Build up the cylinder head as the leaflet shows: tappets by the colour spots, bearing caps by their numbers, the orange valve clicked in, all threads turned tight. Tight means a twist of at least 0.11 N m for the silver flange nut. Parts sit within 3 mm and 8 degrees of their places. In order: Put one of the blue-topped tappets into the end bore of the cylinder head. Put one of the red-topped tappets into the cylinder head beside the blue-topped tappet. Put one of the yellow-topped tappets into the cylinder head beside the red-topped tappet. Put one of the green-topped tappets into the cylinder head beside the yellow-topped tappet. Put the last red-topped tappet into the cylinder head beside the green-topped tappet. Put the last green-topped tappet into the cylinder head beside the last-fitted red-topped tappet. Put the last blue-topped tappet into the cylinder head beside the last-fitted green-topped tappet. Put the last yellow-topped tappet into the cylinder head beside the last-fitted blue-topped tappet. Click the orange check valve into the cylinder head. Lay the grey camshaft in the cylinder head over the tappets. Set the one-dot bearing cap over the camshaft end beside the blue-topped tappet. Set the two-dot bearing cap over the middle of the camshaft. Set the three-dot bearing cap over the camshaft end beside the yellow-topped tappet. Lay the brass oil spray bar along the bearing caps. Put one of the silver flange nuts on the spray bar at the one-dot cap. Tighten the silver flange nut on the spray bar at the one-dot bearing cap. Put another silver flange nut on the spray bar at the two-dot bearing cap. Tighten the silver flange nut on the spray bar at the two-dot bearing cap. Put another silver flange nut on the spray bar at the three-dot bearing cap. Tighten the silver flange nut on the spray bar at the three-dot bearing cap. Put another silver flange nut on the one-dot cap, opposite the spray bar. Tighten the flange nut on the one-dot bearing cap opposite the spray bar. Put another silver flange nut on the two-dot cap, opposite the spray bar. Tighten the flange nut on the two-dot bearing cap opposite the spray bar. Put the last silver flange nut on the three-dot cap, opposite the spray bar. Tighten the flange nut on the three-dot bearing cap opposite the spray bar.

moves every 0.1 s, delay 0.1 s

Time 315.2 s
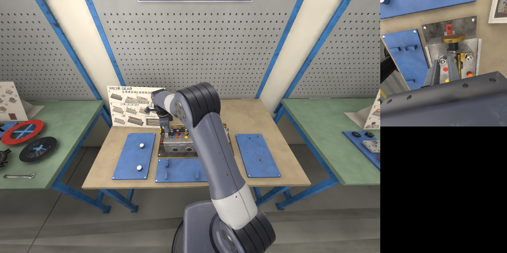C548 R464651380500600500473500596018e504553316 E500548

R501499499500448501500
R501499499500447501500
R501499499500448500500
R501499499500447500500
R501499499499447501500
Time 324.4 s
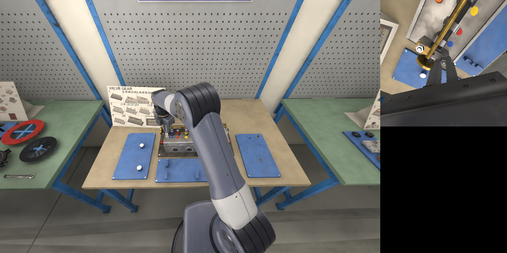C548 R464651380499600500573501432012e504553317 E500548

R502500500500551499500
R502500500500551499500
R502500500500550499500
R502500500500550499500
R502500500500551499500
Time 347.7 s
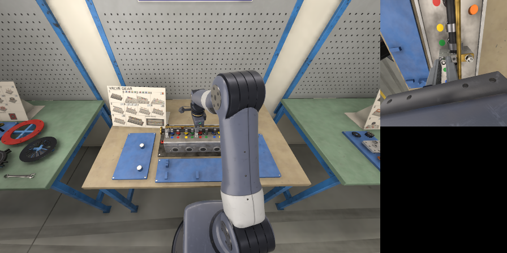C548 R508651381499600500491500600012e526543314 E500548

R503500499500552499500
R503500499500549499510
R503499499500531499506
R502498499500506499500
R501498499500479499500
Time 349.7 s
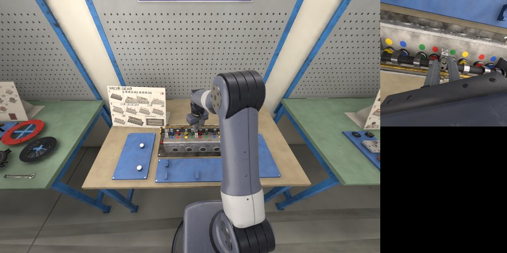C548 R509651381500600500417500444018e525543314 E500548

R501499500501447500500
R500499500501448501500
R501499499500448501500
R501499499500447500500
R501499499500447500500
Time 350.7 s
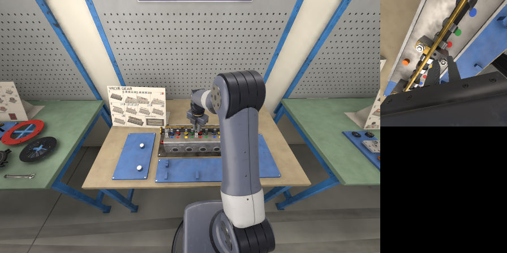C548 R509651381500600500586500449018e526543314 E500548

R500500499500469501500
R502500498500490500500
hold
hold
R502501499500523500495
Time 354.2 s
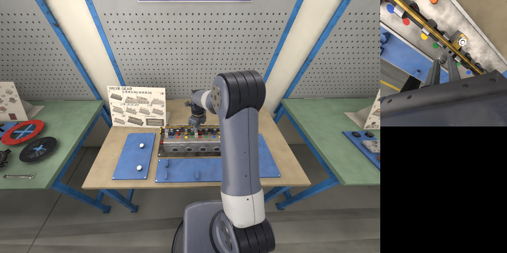C548 R509651381500600500543500590018e526543314 E500548

R500499499500448501500
R500499499500447500500
R501500499500447500500
R501500500500447501500
R501499500500447501500
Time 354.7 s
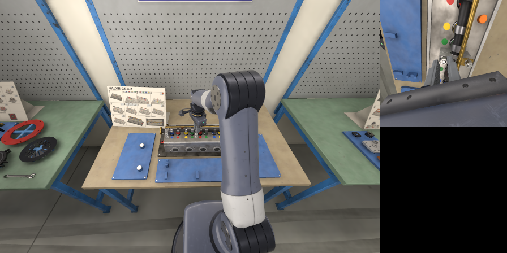C548 R509651381500600500447500585018e525543314 E500548

R501499499500448501500
R501499499500448500500
R501499499500448500500
R500499499500447501500
R500500499500447501500
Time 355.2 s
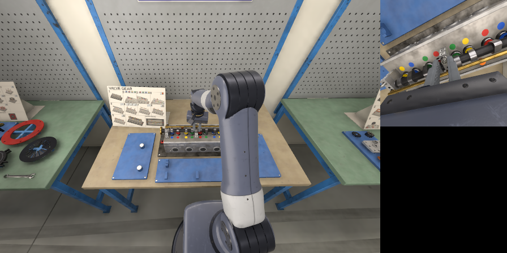C548 R509651381501600500400501501018e525543314 E500548

R501500499500447501500
R501499499500448501500
R501499499501448500500
R501499499501447500500
R500499499500447501500
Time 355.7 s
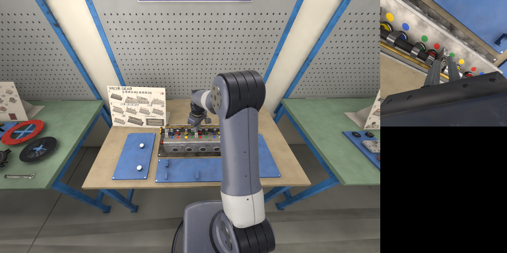C548 R509651381500600500446501416018e525543314 E500548

R501499499500448501500
R501500499500447500500
R501500499500447500500
R500499499500448501500
R501499499500447501500
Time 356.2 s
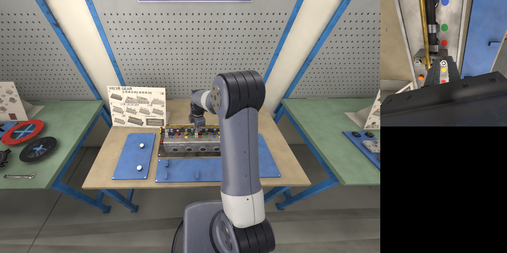C548 R509651381500600500542500409018e525543314 E500548

R501499499501447500500
R501499500501448500500
R500499499500451501489
R501500499500470501500
R501501499500489500500
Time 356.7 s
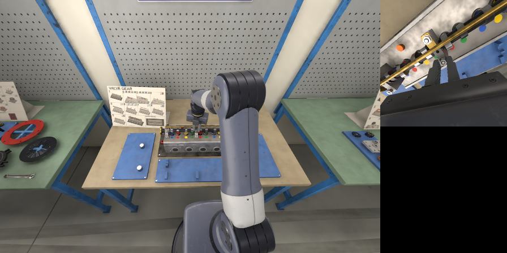C548 R508651381499600500598501480013e526543314 E500548

hold
hold
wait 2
R502501499500523500500
R502501499500546499500
R502501499500553499500
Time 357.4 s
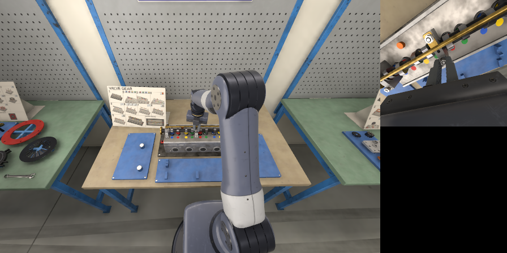C548 R508651381499600500596501471012e526543314 E500548

R502501499500554499500
R502501499499553500500
R502501499499553500500
R501501499500555499500
R501501499500555499500
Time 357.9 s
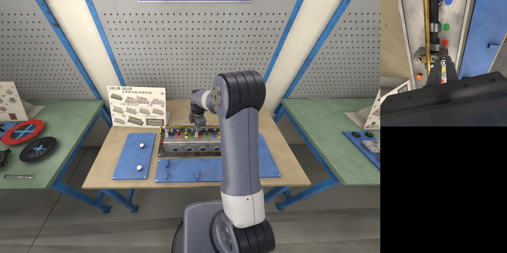C548 R509651381499600500529500404012e526543314 E500548

R501501499500554499500
R501501499500553499500
R502501500500554500500
R502501500500554500500
R502501500500555499500
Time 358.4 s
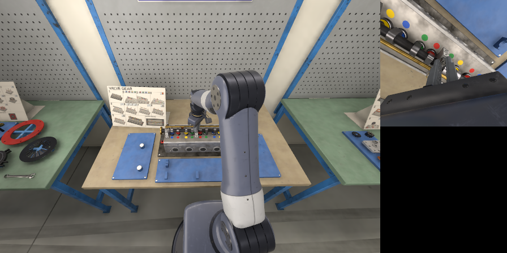C548 R509651381500600500434500425012e525543314 E500548

R502501500500554499500
R502501500500553499500
R502501500500554499500
R502501500500554499500
R502501500500554499500
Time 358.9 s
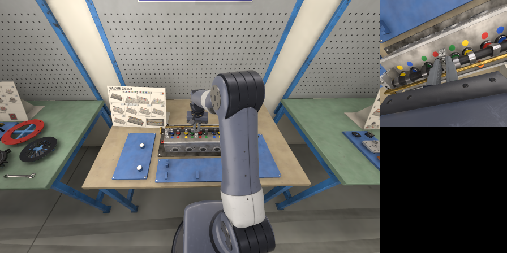C548 R508651381500600499401500516012e525543314 E500548

R502501500500554499500
R503501500500554499500
R503501500500554499500
R503501500500554499500
R503501500500554499500
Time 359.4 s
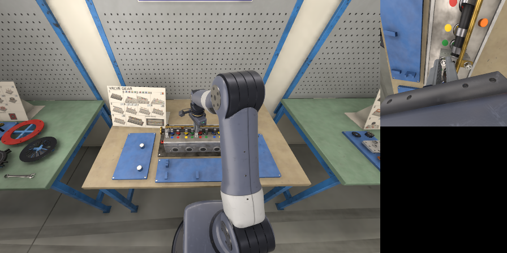C548 R508651381499600499461500592012e526544315 E500548

R503501500500554498500
R503501499500554498500
R503500499500550499510
R503500499500531499506
R503499499500508499500
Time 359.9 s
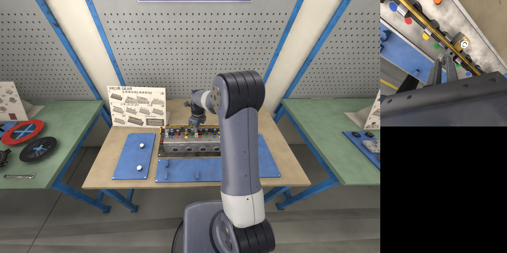C548 R508651381499600500555501584013e526543314 E500548

R501499499500480500500
R500499499501459501500
R500499499501449501500
R501499499500447500500
R501499499500447500500
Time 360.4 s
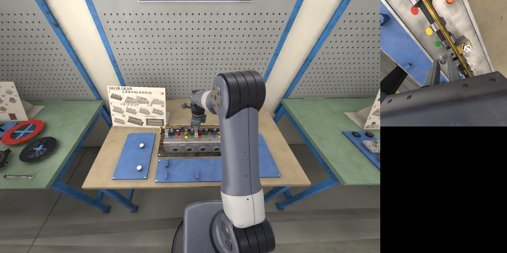C548 R509651381500600500516500599018e526543314 E500548

R501500499500448501500
R501500499500447501500
R501499499500448500500
R500499500500447500500
R500499500500447501500
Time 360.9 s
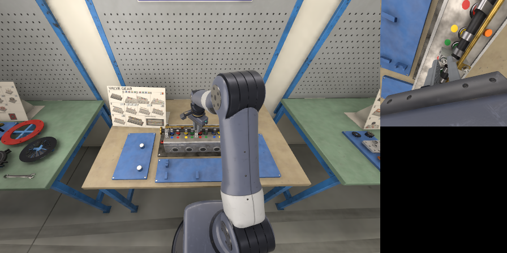C548 R509651381500600500425500566018e525543314 E500548

R501500499500447501500
R501499499500447500500
R501499499500448500500
R501499499500447501500
R501500499500448501500
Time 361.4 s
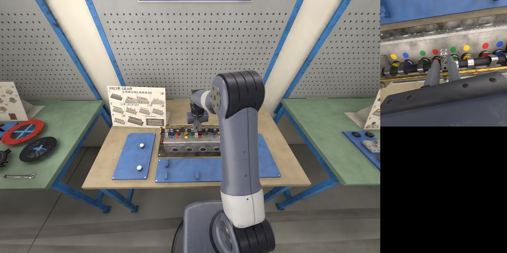C548 R509651381501600500404501471018e525543314 E500548

R501500499500448501500
R500499499500447500500
R501499499501448500500
R501499499500447501500
R501499499500447501500
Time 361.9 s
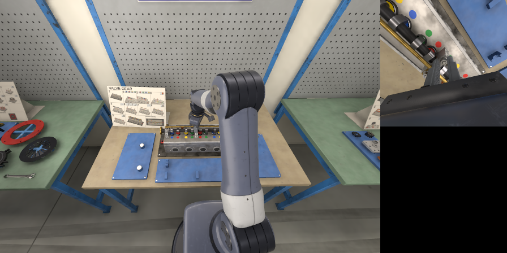C548 R509651381500600500473500404018e525543314 E500548

R500499500500447501500
R500499499500447500500
R501500499501448500500
R501500499501447501500
R501499499500447501500
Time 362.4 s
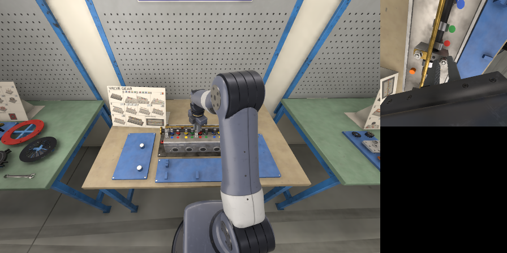C548 R509651381500600500567500426018e525543314 E500548

R501499499500452500489
R501500499500469500500
hold
hold
hold
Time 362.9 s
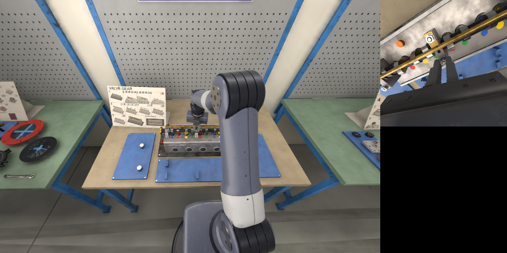C548 R509651381500600500599500485012e526543314 E500548

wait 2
R502501498500522500500
R502501498500543500500
R502501498499550499500
R502501499499552499500
R502501499500552499500
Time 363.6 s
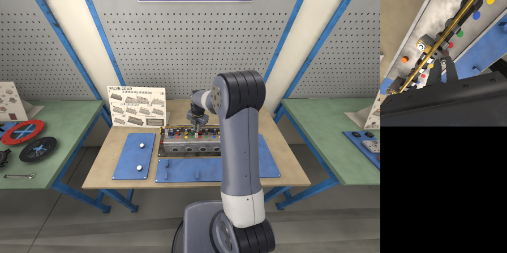C548 R509651381500600500579501439012e525543314 E500548

R502501499500552499500
R501501499500552499500
R501501499500552500500
R501501499500551500500
R501501499500551500500
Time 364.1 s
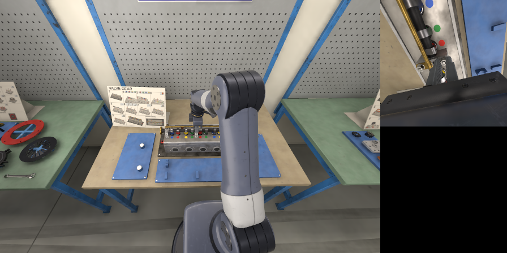C548 R509651381500600500494500400012e525543314 E500548

R501501500500552499500
R501501500500552499500
R501501500500552500500
R502501500500552500500
R502501500500553500500
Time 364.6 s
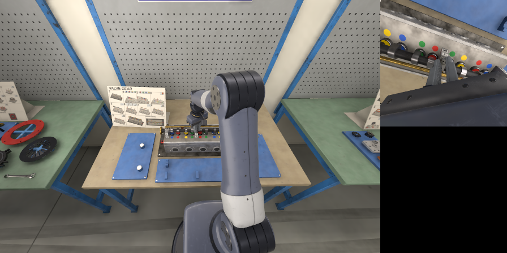C548 R509651381500600500415500447012e525543314 E500548

R502501500500551499500
R502501500500552499500
R502501500500552499500
R502500500500552499500
R503501500500552499500
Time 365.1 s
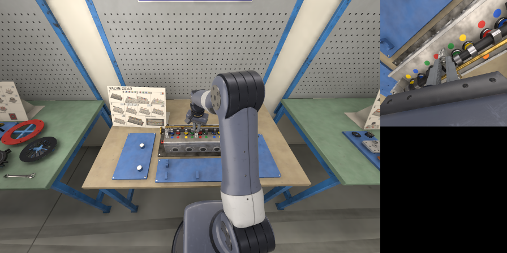C548 R508652381500600499409500541012e525544315 E500548

R503501500500551499500
R503501500500552499500
R503501500500553499500
R503501500500551499500
R503500500500546499500
